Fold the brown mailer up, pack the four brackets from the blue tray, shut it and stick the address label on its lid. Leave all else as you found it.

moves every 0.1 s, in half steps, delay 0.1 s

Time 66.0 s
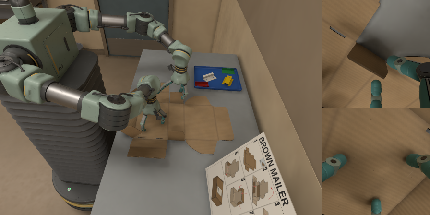C545 R486693417499600500400499504100t500442646i550529646m450529647e463610355 L523680455500600500545500589092t500524649i596444628m476486648e476608506

Lt500482496m513508498
Lm514508496
Lm512507496
Lt500497498m512507495
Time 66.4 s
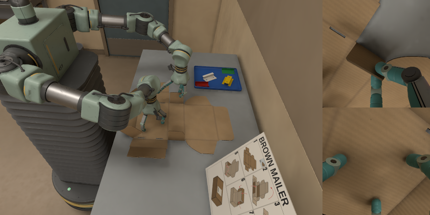C545 R486693417499600500400499504100t500442646i550529646m450529647e463610355 L523680455500600500545500589071t500506646i596444628m489494647e476608506

Ri501497502 Lt500496497m515509493
Lt500494496
Lt500492495
Lt500490494
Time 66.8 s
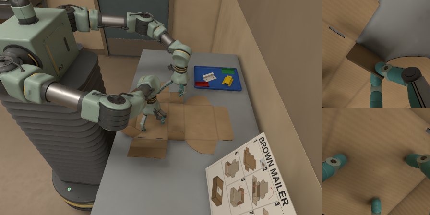C545 R486693417499600500400499504100t500442646i550529647m450529647e463610355 L523680455500600500545500589069t500507645i596444628m492495647e476608506

Rm500504501 Lt500489494m513508492
hold
L496496499
L490494500
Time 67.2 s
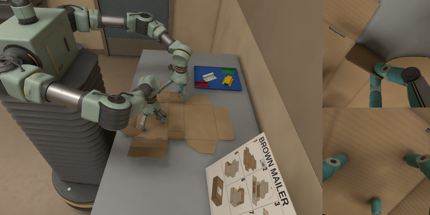C545 R486693417499600500400499504100t500442646i550529647m450529647e463610355 L523680455500600500545500589068t500505645i596444628m492494647e476608506

L483490500499500502500
Ri500497500m500503500 L476484499500500503500
Rm500503500 L467480498500500507500
L461476499501500508500
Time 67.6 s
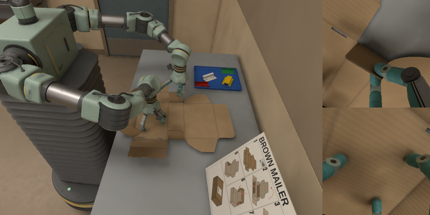C545 R486693417499600500400499503100t500442646i550529647m450531647e463610355 L521678455499600500545500589068t500505645i596444628m492494647e476607508

Rm500501500 L454478498502500511500
L450480498501500513500
L445484497501500513500
Rm501497501 L442490497501500513500
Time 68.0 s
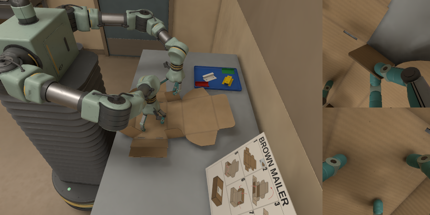C545 R486694417499600500400499503102t500442646i550529646m450534646e463610355 L514676455494600500545503589068t500506645i596444628m492494647e476605511

L442496497501500513500
Ri500496502m502495502 L442504497501500516500
Rm502494502 L442512497501500516500
Rt500499501m502493502 L445520497501500516500
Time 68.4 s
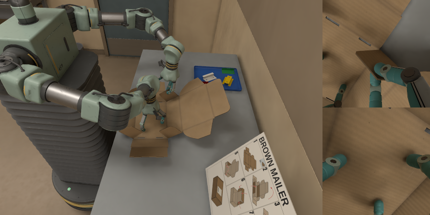C545 R486693417499600500400499503102t500442646i550529646m450534646e463610355 L505675455487599500545505589068t500505645i596444628m492494647e475605513

Rm502492501 L450526498501500513500
Rt500503500i496496500 L456532500502500511500
Rt500509500i489494500m509490500 L461534499500500510500
R501518496t500514499i482490499m516487499 L468534499501500508500t500501501
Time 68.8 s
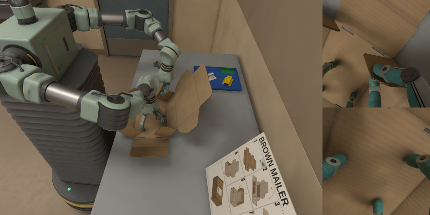C545 R486693417499600500400499502101t500442647i550528646m449533647e463610355 L497678454481598501544508589067t500503644i596444628m493492647e474608514

Rt500513499 L477530501t500503502
Rt500506500i488492500m511492500 L484524501502502504500t500503503
Rt500499501i495497501m503497501 L492518501t500499501
Rt500495501i499499501m499500501 Lt500494498
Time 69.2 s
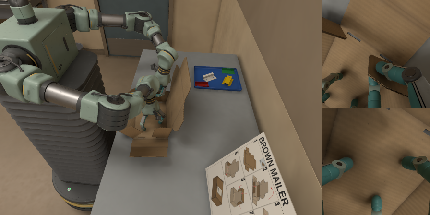C545 R486694417500600500400500503082t500453646i544526646m458525646e463610355 L494681454478598501544509589068t500510648i596444628m497495645e474610514

Rt500494500i501500501m498500501 Lt500488494
Rt500493500i502501501m496501501
Rt500494500i503501501m495501501
Ri503501501m494502501
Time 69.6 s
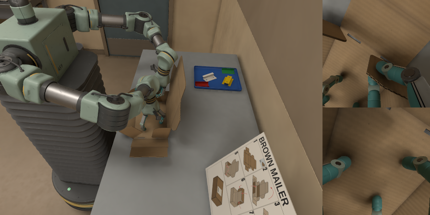C545 R486694417500600500400500503086t500447646i544527646m458526646e463610355 L493682454478597501545509589068t500508647i596444628m498494645e474611514

Rt500497500i504501501 L498504499499500502500
Rm493502501 L496508499500498503500
Rt500498500i504501501 L493512500499496504500
L490516500500494507500
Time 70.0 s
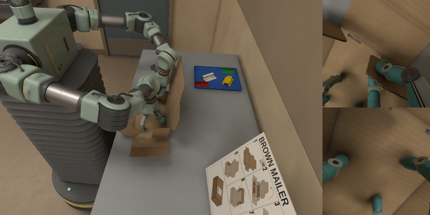C545 R486694417499600500400499503088t500444646i544527646m458526646e463610355 L493682454477597501544509590068t500508647i596444628m498493645e474611514

L489516502498494509500
L487518501500494510500
Ri505501501 L487518501501494508500
Rt500499500 L487516501
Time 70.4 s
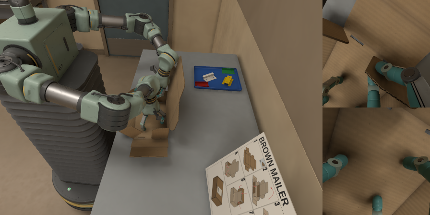C545 R486694417499600500400499503089t500444647i544527646m458526646e463610355 L492684455472596500540511591068t500508647i596444628m498493645e474613514

hold
L493510500
hold
hold
R490476503500496497500
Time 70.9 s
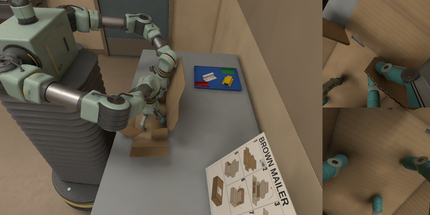C545 R486694417500600500400499503089t500444647i544527646m459526646e463610355 L491684455472596500539511591068t500507647i596444628m498493645e474613514

R486436509500492497500
R481404516t500501500
R477392518t500499500i502501500m497502500 L494506501499500502500
R470408517500498500500
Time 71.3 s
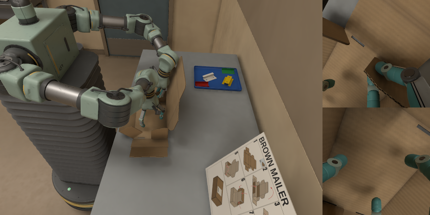C545 R484682419501600500400501499097t500443647i549528647m452528647e464603354 L491684455472596500539511592068t500507646i596444628m498493645e473613515

R460424518i501501500m498501500
R437442521
R411456524
R383468528
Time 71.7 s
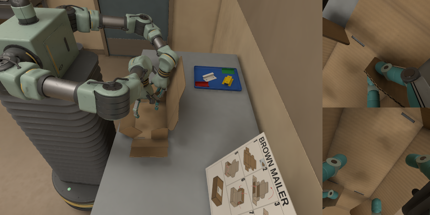C545 R475672422501600500400501499099t500442647i550529647m450529647e464596355 L491684455471596500539512591068t500507646i596444628m498493645e473613515

R367484529
R371524530
R388568527
R422598525
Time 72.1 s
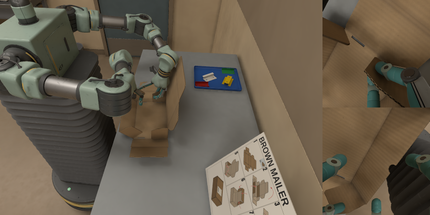C545 R455674427501600500400501499099t500442647i550529647m450529647e465600360 L491684455472596500539512591068t500507646i596444628m498493645e473613515

R460600520
R506572512
R538538506
R549504501
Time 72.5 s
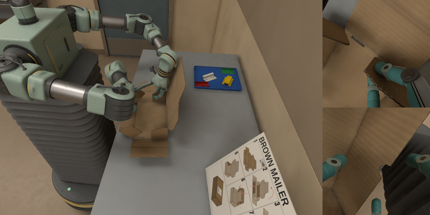C545 R453687430500600500400500499099t500442647i550529647m450529647e465610363 L491684455471596500539512591068t500507646i596444628m498493645e473613515

R543484499e502478494
R536472499
R533466499
R536466499
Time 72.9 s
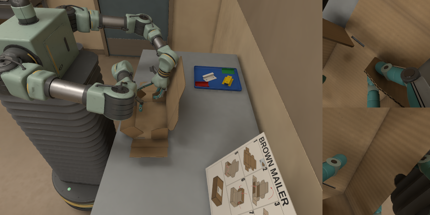C545 R460684430500600500400500499100t500442647i550529647m450530647e466606363 L491684455472596500539512591068t500507646i596444628m498493645e473613515

R537468500m500499500
R537472500
R536478499
R531484498
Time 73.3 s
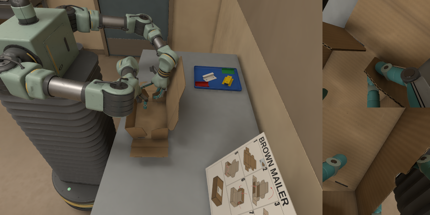C545 R466680430500600500400500499100t500442647i550529647m450530647e466602362 L491684455471596500539512591068t500507646i596444628m498493645e473613515

R526488499i501499500m500498499
R520490500
R517494500
hold
